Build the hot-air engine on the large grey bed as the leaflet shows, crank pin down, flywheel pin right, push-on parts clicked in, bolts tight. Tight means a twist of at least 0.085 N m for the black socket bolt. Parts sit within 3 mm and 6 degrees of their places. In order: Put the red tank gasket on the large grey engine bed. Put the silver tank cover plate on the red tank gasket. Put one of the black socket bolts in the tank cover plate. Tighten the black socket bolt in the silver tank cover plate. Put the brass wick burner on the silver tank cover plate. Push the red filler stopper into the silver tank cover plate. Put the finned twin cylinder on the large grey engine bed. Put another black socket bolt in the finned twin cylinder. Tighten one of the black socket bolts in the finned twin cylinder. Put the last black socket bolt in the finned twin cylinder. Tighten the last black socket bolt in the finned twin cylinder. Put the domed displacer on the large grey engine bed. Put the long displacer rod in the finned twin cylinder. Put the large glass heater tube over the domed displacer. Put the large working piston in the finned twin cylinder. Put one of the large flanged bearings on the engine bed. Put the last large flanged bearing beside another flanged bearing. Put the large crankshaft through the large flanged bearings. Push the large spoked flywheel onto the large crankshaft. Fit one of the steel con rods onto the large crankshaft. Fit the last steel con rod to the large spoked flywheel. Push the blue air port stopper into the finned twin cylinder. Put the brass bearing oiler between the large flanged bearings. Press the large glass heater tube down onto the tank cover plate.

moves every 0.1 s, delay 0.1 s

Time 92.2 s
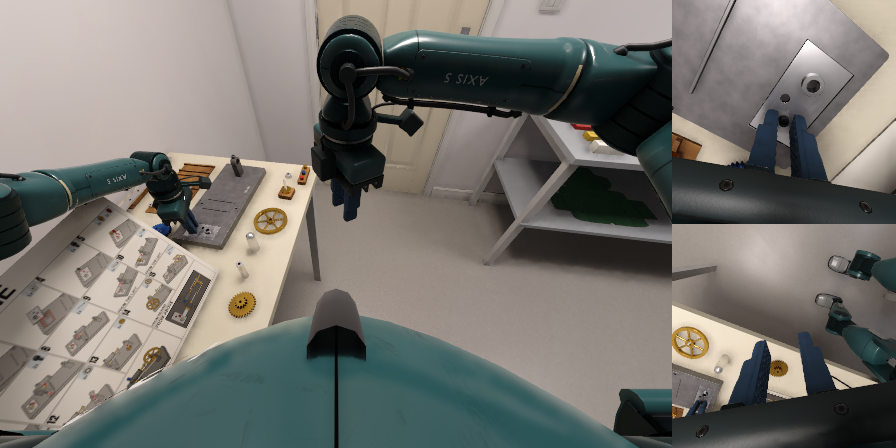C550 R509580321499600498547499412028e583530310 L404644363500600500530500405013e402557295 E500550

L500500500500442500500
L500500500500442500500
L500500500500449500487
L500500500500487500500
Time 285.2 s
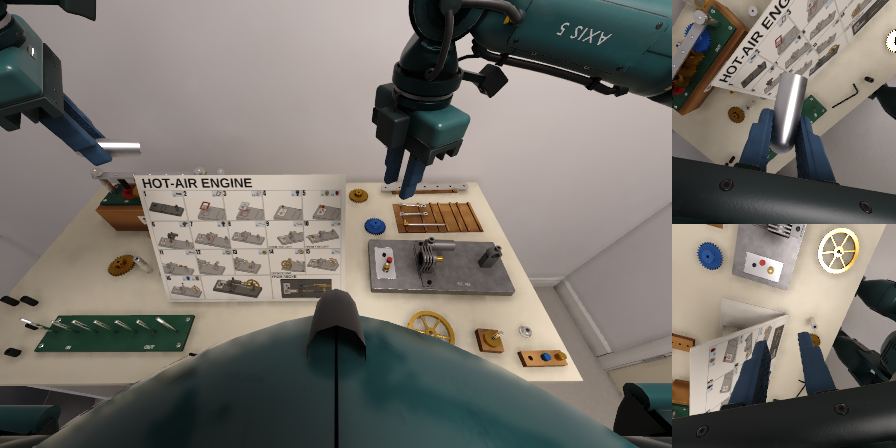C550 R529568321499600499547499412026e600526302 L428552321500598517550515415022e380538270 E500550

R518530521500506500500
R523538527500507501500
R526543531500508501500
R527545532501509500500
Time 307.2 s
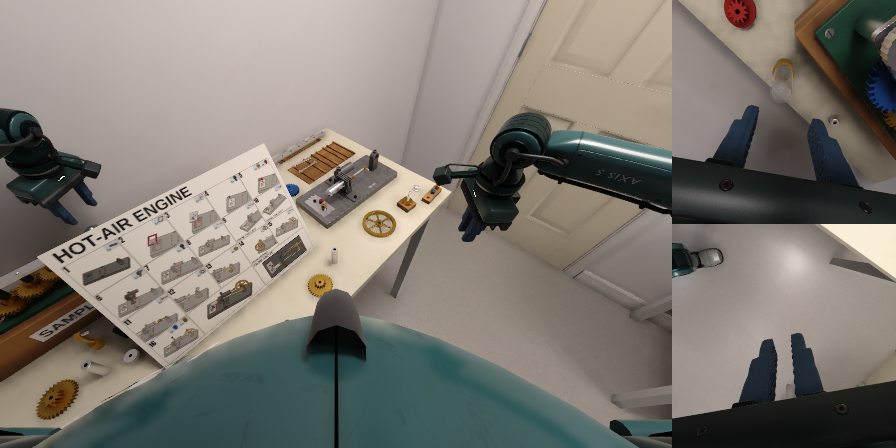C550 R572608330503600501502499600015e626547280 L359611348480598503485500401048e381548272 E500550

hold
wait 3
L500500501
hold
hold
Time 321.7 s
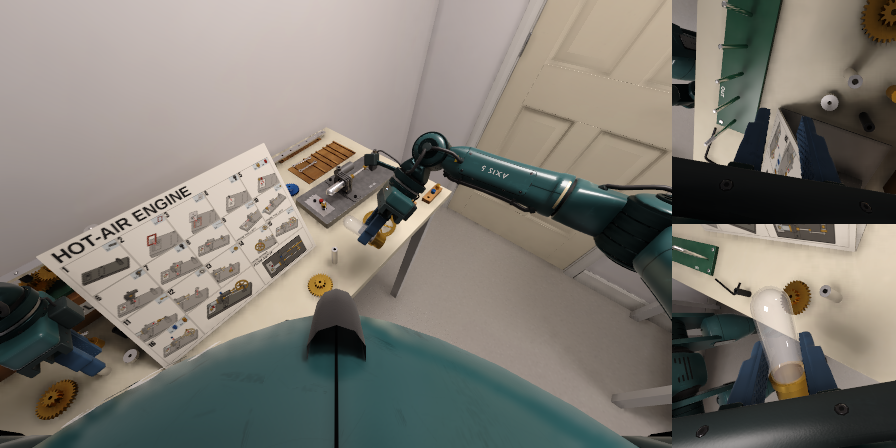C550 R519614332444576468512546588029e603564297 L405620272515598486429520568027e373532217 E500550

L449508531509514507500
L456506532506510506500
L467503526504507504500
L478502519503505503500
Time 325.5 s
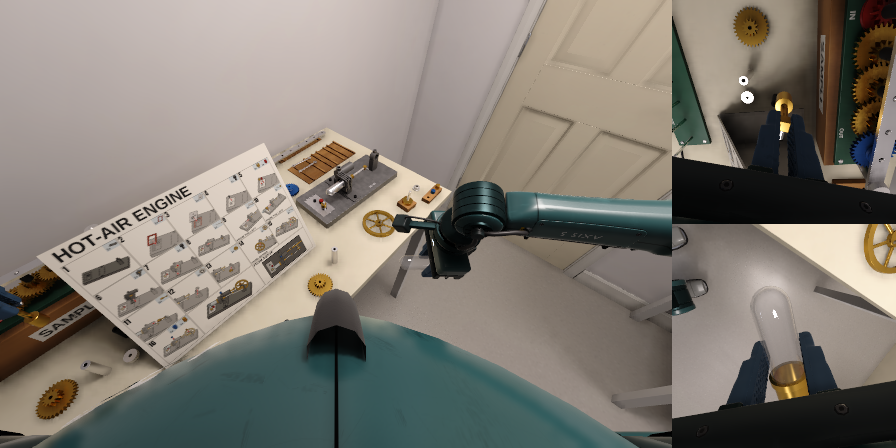C550 R552620318497598518501482598029e623553283 L378601288499600500450499587009e374531214 E500550

hold
hold
B502497506
B504492516
B507487527
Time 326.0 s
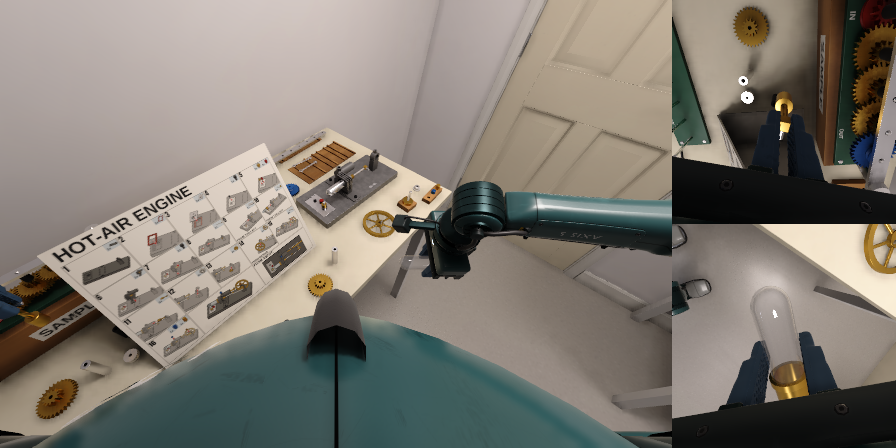C550 R552620318497598518501482598029e623553283 L378601288499600500450500587009e374531214 E500550

L501499500 B509483536
B512479546
B515475554
B517472561
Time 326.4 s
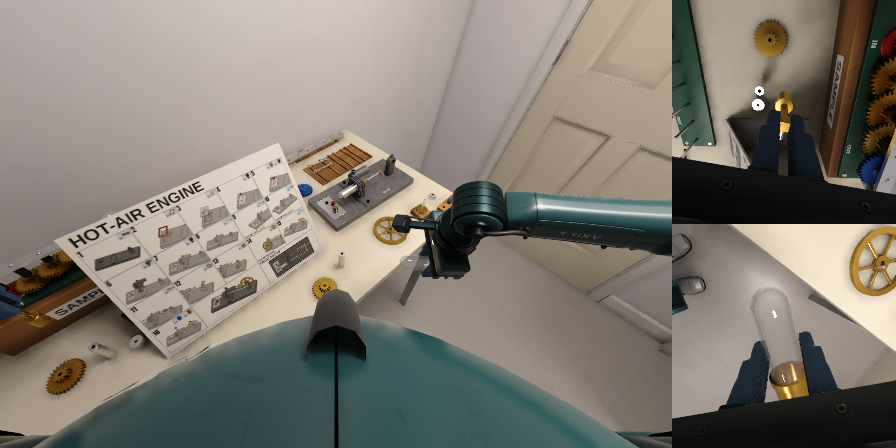C550 R552620318497598518501482598029e623553283 L378601288499600500450499587009e374531214 E500550

B518469567
B519468572
B521467575
B522466576
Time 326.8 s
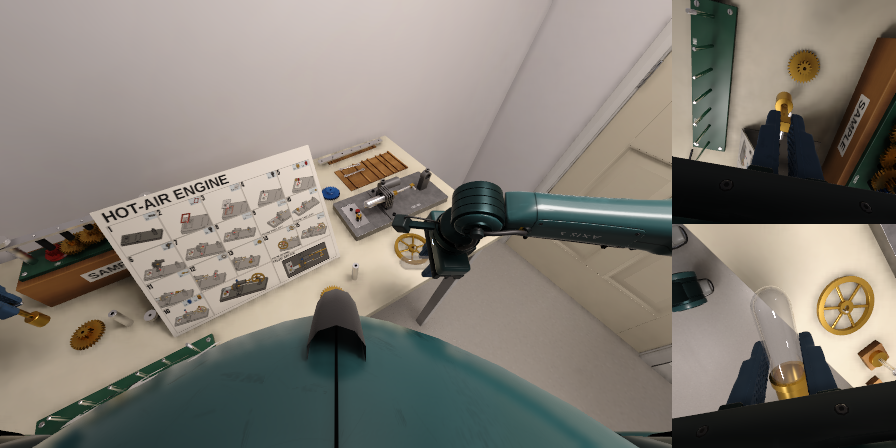C550 R552620318497598518501482598029e623553283 L378601288499600500450499587009e374531214 E500550

B521466574
B520467573
B519468570
B517471564
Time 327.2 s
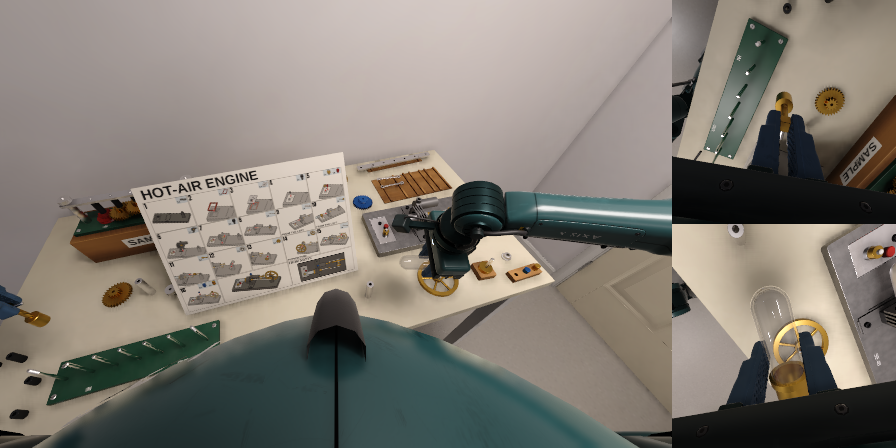C550 R552620318497598518501482598029e623553283 L378601288499600500450499587009e374531214 E500550

B515474557
B513477550
B511482541
B508486531
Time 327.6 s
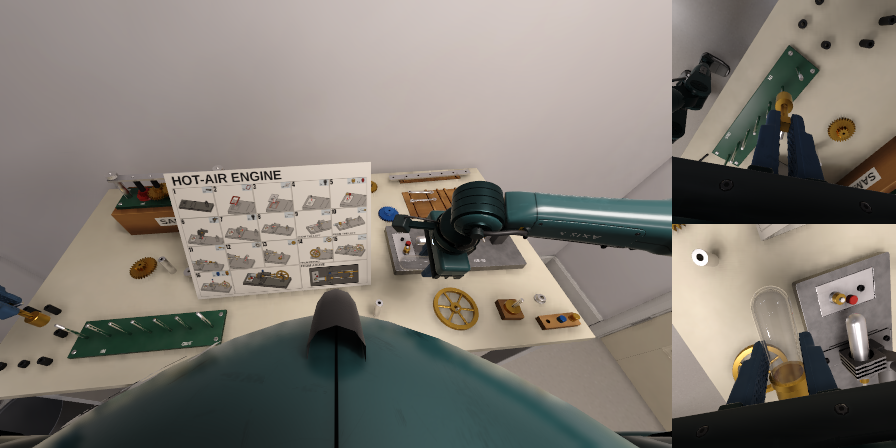C550 R552620318497598518501482598029e623553283 L378601288499600500450499587009e374531214 E500550

B505490520
B502495510
hold
hold
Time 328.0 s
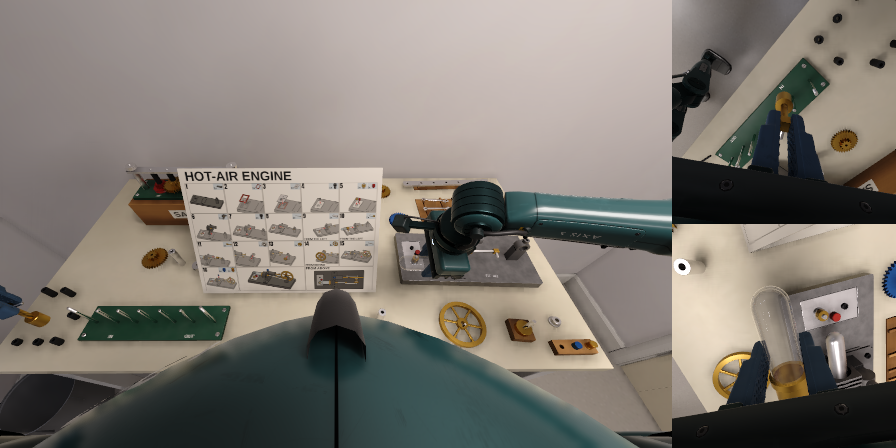C550 R552620318497598518501482598029e622553283 L378601288499600500450499587009e374531214 E500550

hold
hold
R501500512
R501500525
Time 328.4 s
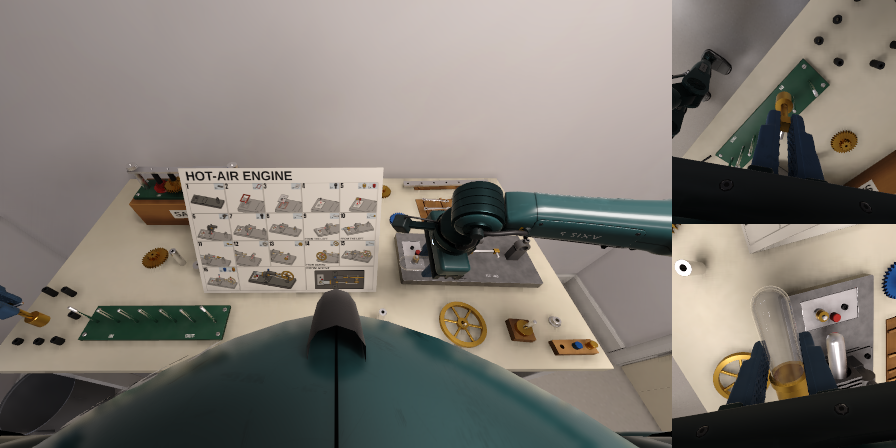C550 R552620318497598518501482598029e623553283 L378601288499600500450500587009e374531214 E500550

R500500535
R499500540
R499502532
R498505520500500500500
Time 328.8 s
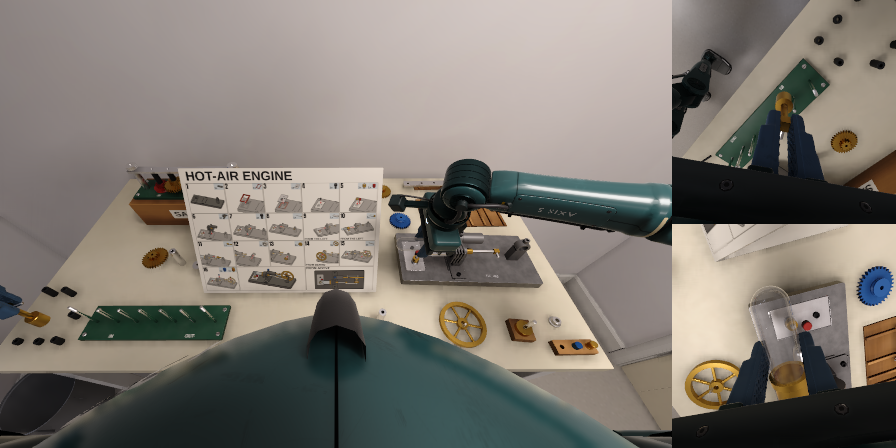C550 R552620332497598518501482598029e618553288 L378601288499600500450500587009e374531214 E500550

R498509509
R499511503
R500508500
hold
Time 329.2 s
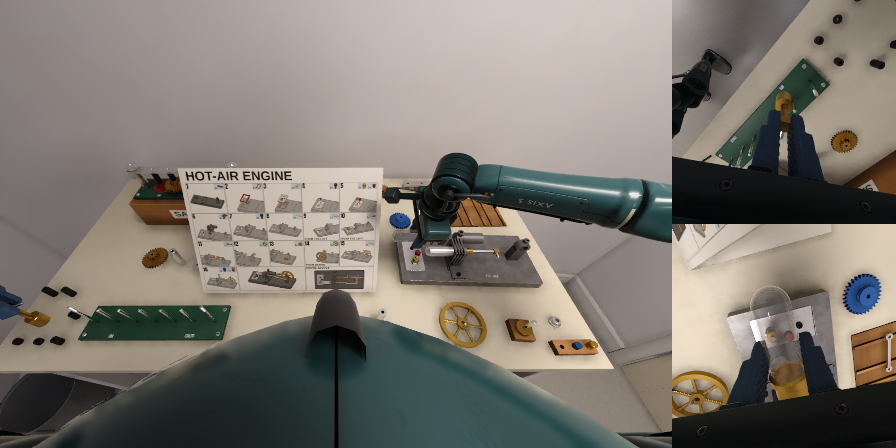C550 R551624338497598518501482598029e615555290 L378601288499600500450500587009e374531214 E500550

R500500499
hold
R499501500
R496505499500500501500e500498501
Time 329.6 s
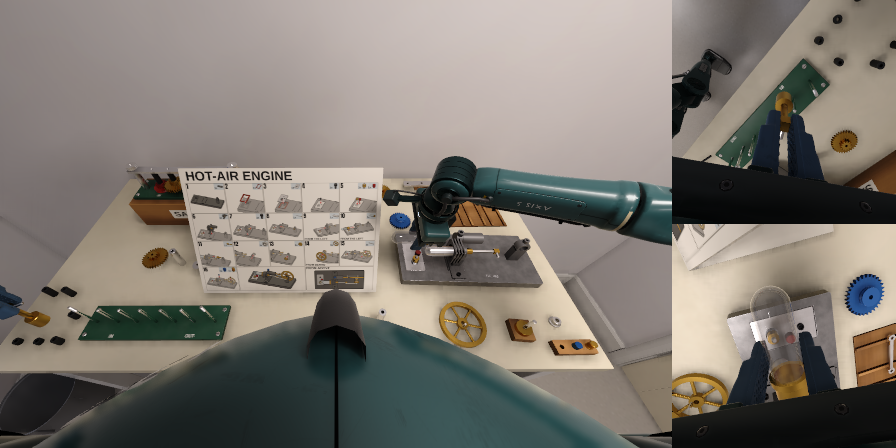C550 R551625338497598518501482598029e615555290 L378601288499600500450500587009e374531214 E500550

R492510497500500503500
R491513497
R493513498500500502500
R494512499
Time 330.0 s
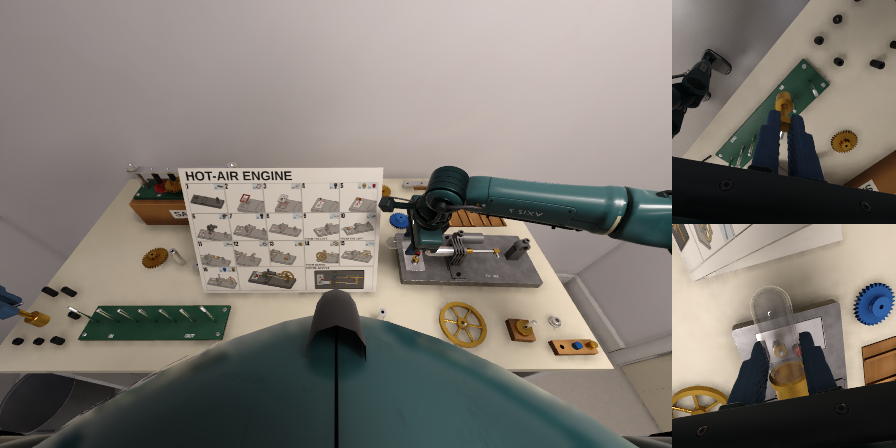C550 R548629337494598518502483598029e614556291 L378601288499600500450500587009e374531214 E500550

R496513500
R498513500
R498511500
hold
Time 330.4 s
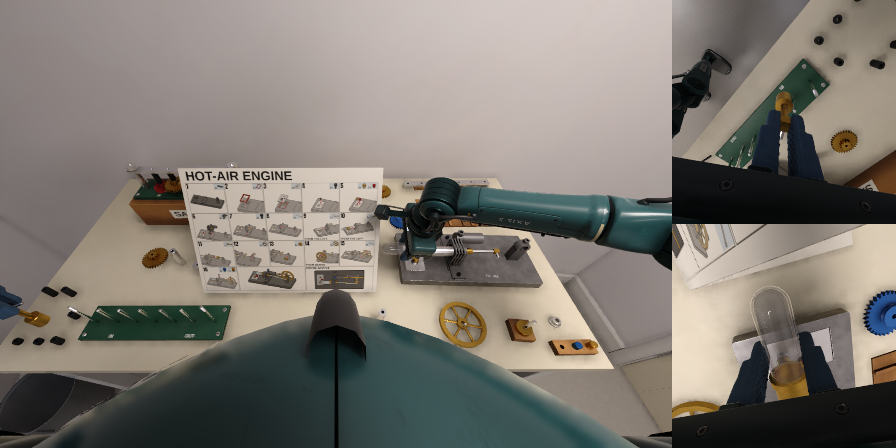C550 R547635337493598518502483598029e613560291 L378601288499600500450500587009e374531214 E500550

hold
R500500500
hold
R501500500
R505500500500501499500
R511500500
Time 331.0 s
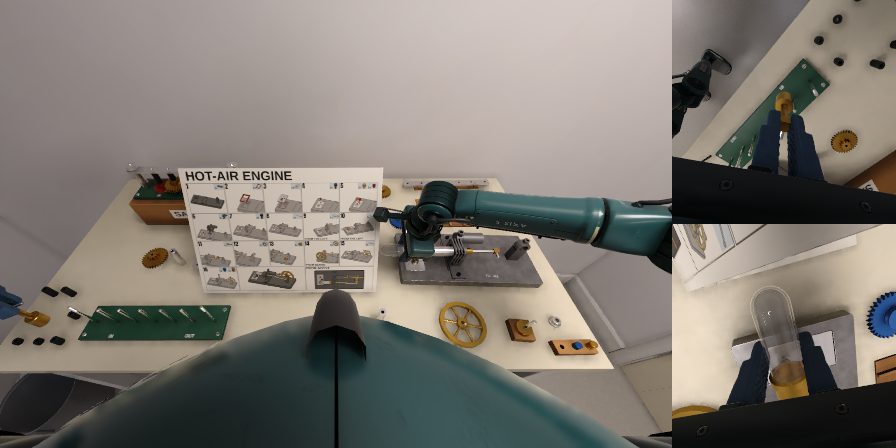C550 R546636337494598518502482598029e612560292 L378601288499600500450500587009e374531214 E500550

R514500499
R515500499
R515500500
R516500500
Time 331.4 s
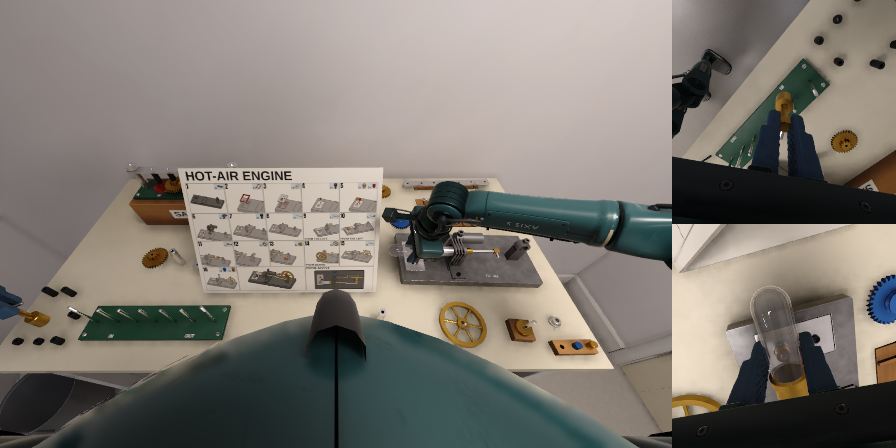C550 R552636337494598518503482598029e615560289 L378601288499600500450500587009e374531214 E500550

R516500499
R516500499
R515500499
R513500500
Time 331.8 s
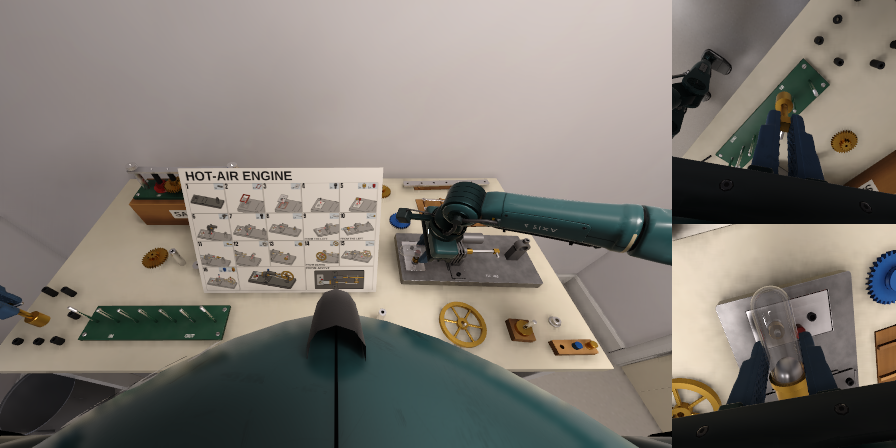C550 R559636337495598518503482598029e619559285 L378601288499600500450500587009e374531214 E500550

R508499500
hold
hold
hold
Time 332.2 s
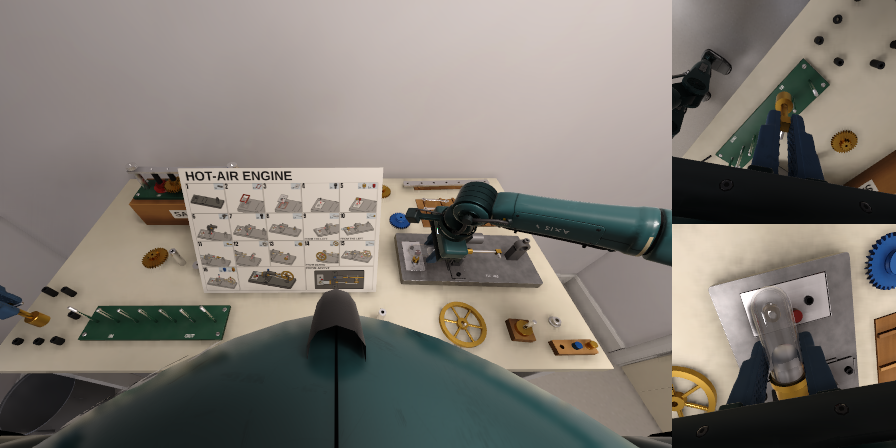C550 R563636336494598518503482598029e621558283 L378601288499600500450500587009e374531214 E500550

hold
R501499500500500499500
R503499500
R503499500
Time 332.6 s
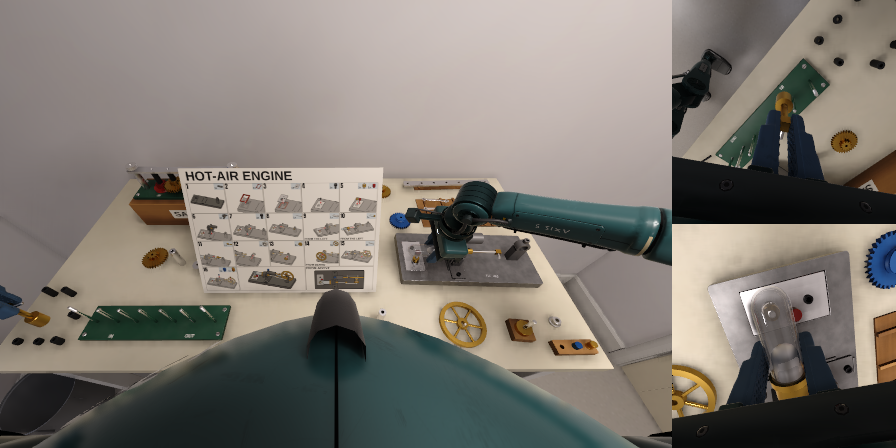C550 R563636337495598518503482598029e621558283 L378601288499600500450500587009e374531214 E500550

R503499500
R502499500
R501499499
R501500499
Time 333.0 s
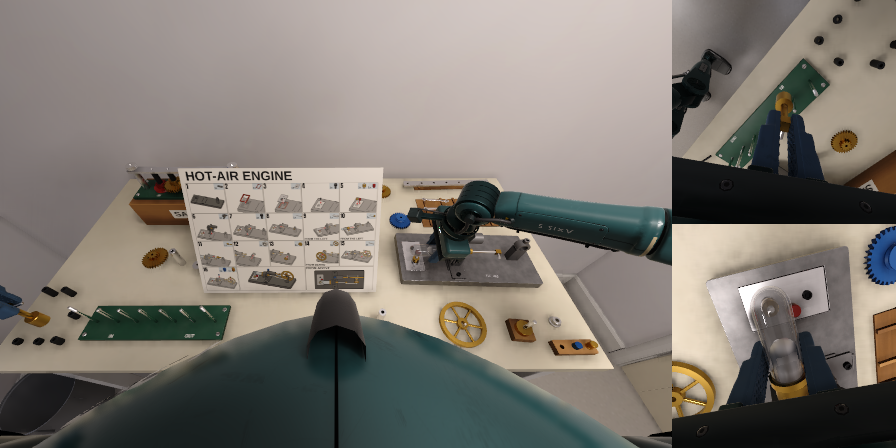C550 R564636336495598518503482598029e622558283 L378601288499600500450500587009e374531214 E500550

R500501499
R500502500
R500502501e499498502
R501501501e499497502
R501500502
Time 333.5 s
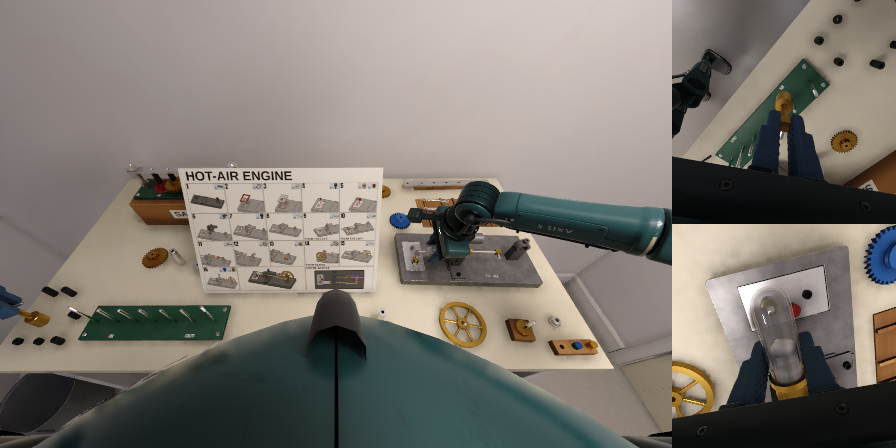C550 R564636337496598518503482598029e622557283 L378601288499600500450499587009e374531214 E500550

R501499501
hold
R500499500
R500499499
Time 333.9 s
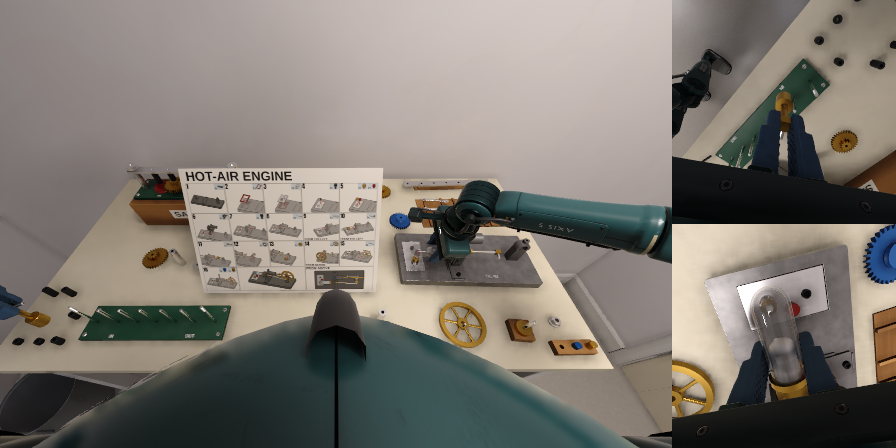C550 R564636337495598518503482598029e622557283 L378601288499600500450500587009e374531214 E500550

R501500499
R502501500
hold
hold
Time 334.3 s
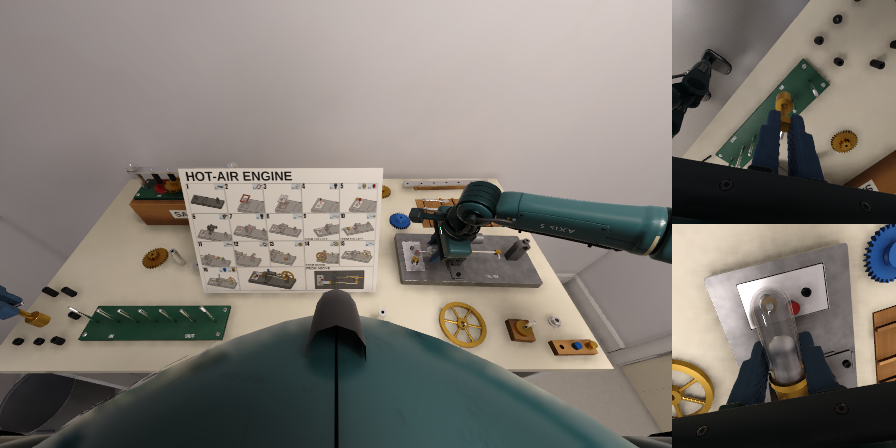C550 R565636337495598518503482598029e622557282 L378601288499600500450500587009e374531214 E500550

R505500500
R509500500
R510500499
R509500499
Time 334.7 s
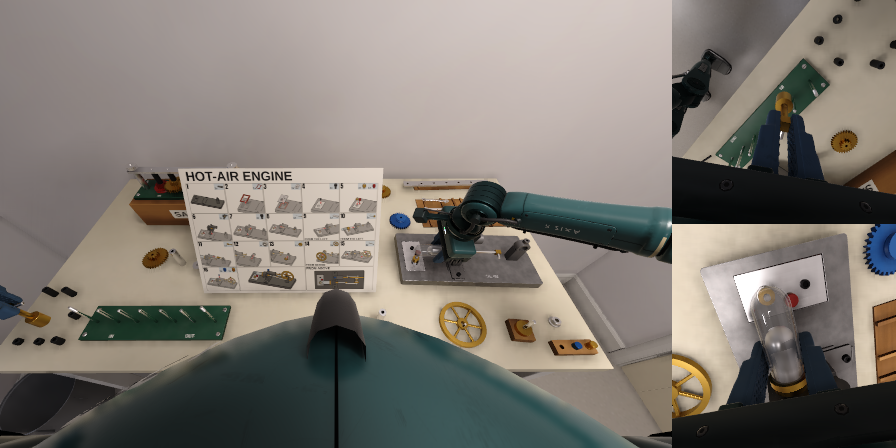C550 R567636337495598518503482598029e623557281 L378601288499600500450500587009e374531214 E500550

R509500500
hold
hold
R510501500
R511501500
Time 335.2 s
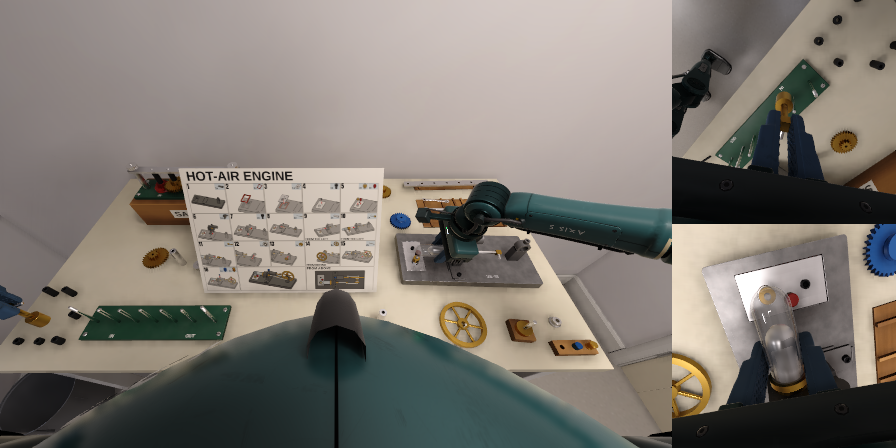C550 R568636336494598518502482598029e624556280 L378601288499600500450500587009e375531214 E500550

R511501500
R511500500500501498500
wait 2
R507500500
R504500500
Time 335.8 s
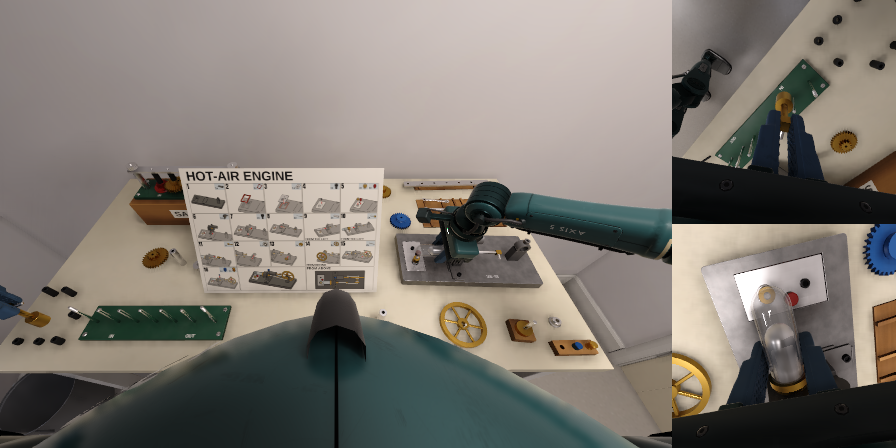C550 R568636336494598518502482598030e624556280 L378601288499600500450500587009e375531214 E500550

R500500500
R498500500
R498500500
hold
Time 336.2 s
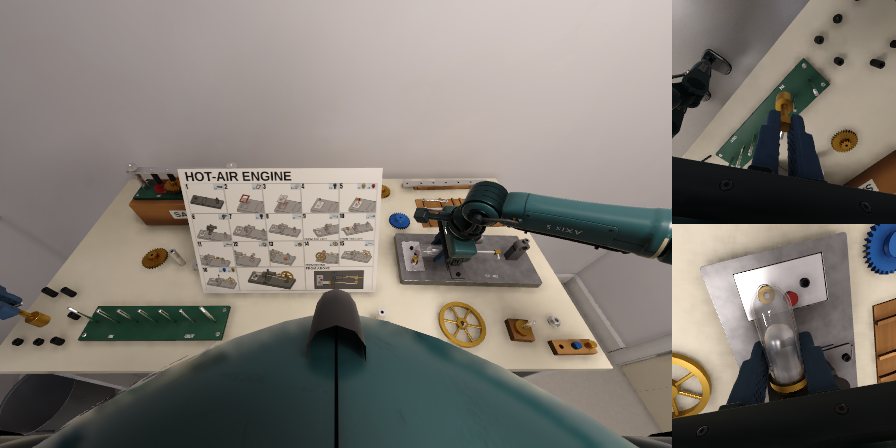C550 R567636337495598518503482598030e623557281 L378601288499600500450499587009e374531214 E500550

hold
R499500500
R500500500
hold
R500500500
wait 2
R500500500500500499514
hold
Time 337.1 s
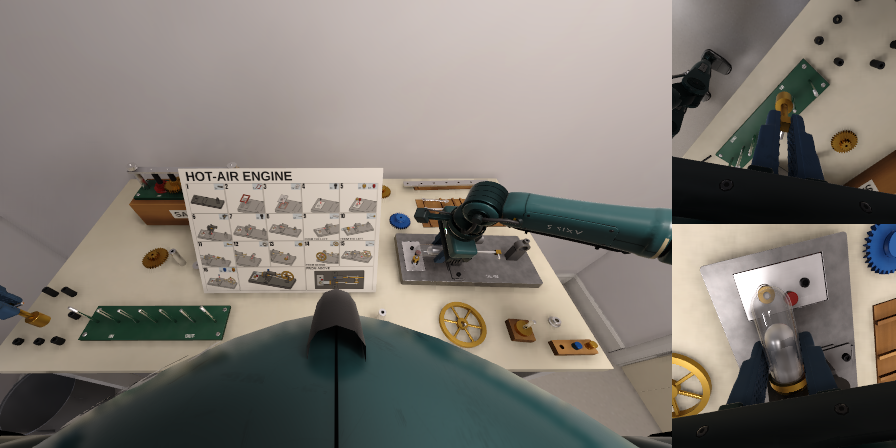C550 R567636336495598518503482598030e623557281 L378601288499600500450500587009e374531214 E500550

hold
hold
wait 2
R501489498 L511498504501505497500
R501477496 L523496509501510495500
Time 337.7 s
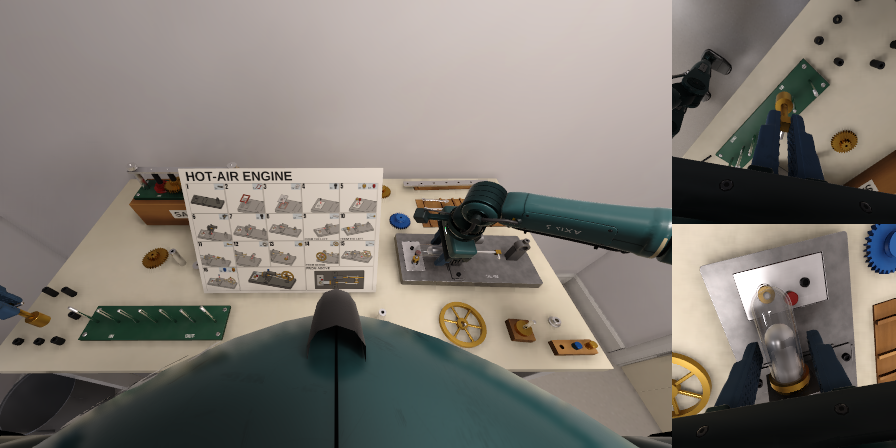C550 R567636336496598518503482598043e623557281 L378601288499600500450500587009e374531214 E500550

R500470495499500501500 L535494515502516492500
R498467496 L545492519504521489500
R492459497497498503500e503484500 L551490522506523488500
R486451499495497505482e500480505 L554490523507524488500
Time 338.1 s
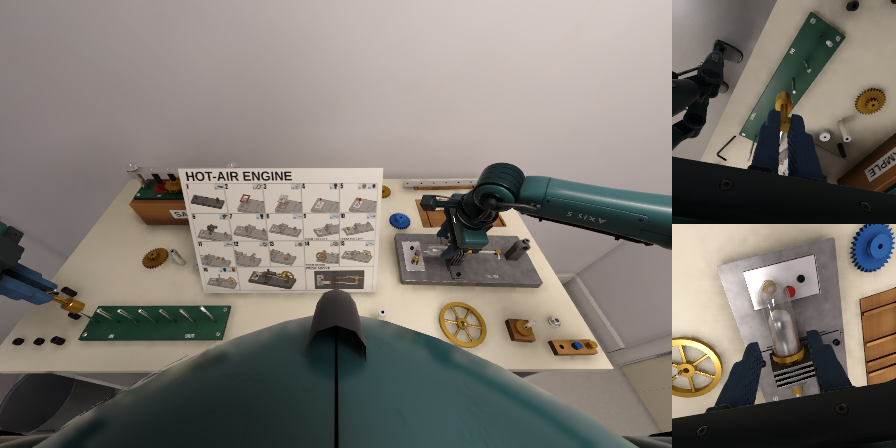C550 R567624335495598517503483598043e626552279 L392599294511599503472501596009e373533219 E500550

R479446500494496506500 L556490524508525487500
R471446500494496507500 L555490523509525487500
R464450500493495507500 L555489523511524488500
R458454501492495508500 L555489523513523488500
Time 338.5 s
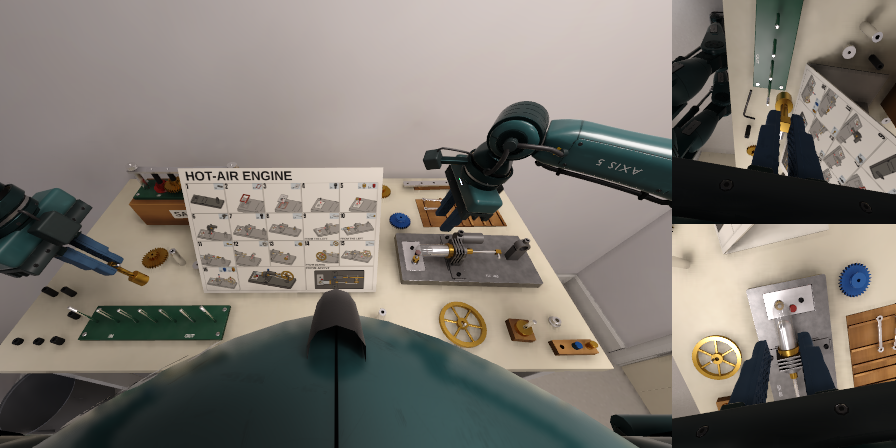C550 R558600334486599509498491600025e624544283 L417594305531595506510491599009e371537232 E500550

R451461502492495509500 L554489523514522488500
R445468501493494509500 L554489523514522488500
R441475501493494510500 L555489523516522488500
R440482502492494511500e462497527 L554489523517520489500e509508537
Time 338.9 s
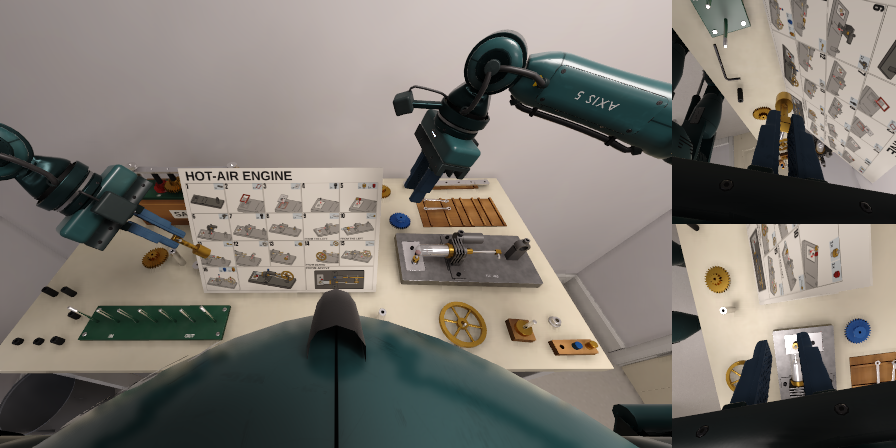C550 R537582335473596496490501600025e612540295 L441589315550586510540467586009e372542247 E500550

R438489502492494511500 L554489523518519489500e511509536
R437494502493494512500 L553488524519519489500e514511537
R439498501493494513500 L550489522519517490500e515511534
R445500501492494514500 L545490520518514491500
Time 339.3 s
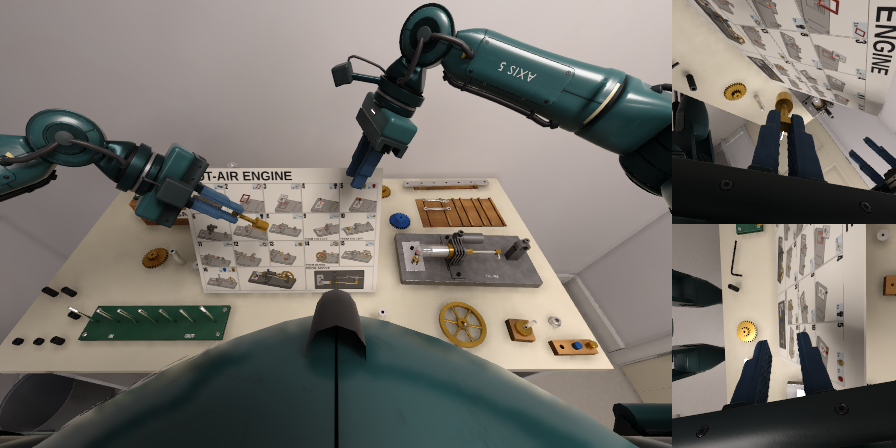C550 R509576336458589481480511597025e594540306 L466584325567573513555439558009e377546264 E500550

R458500501493495513500 L534493515514510493500
R473501500495496510500 L522495510509506496500
R487501499498498506500 L511497506505503498500
hold
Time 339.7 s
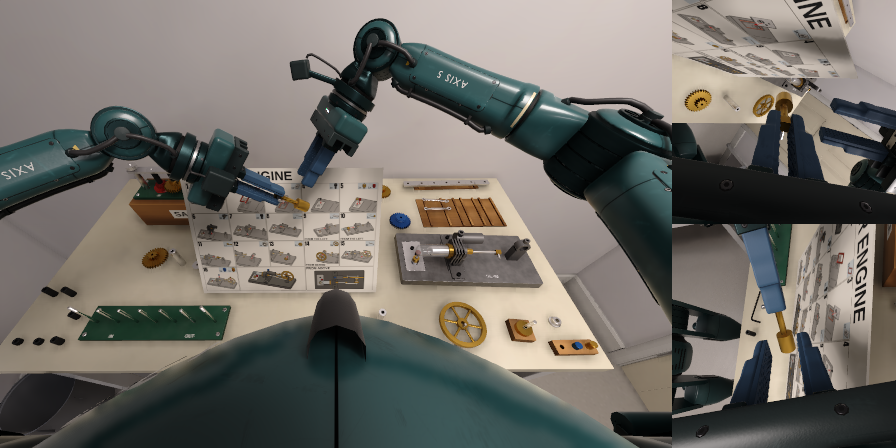C550 R490576336446578468469517594025e580546310 L482581332576563515556424534009e383550274 E500550

R500500500
R500500500500500500500
hold
hold
L499500500
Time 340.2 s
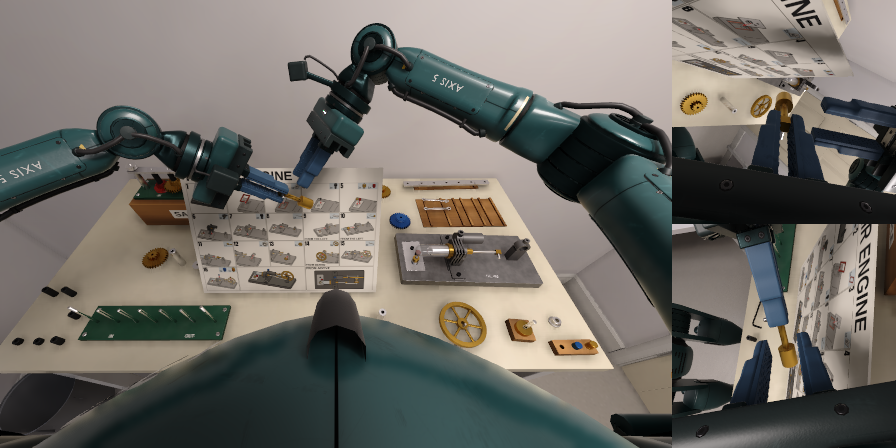C550 R489576336444576468469517593025e580547311 L482581333577562515556423532009e383551275 E500550

hold
L499500500
hold
hold
R496506497499500501500
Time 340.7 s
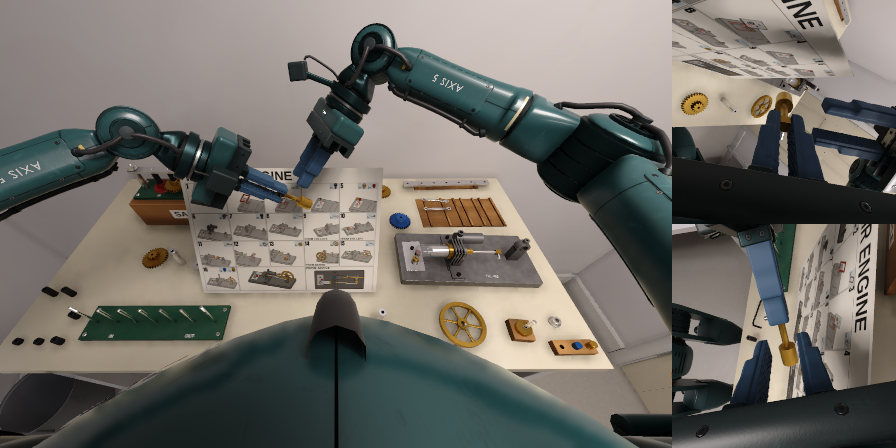C550 R489576336444576468469517593025e580547311 L482581333577562515556423532009e383551275 E500550

R492512494499500502500
R491513494
R491511495500501501500
R492511495 L500500499
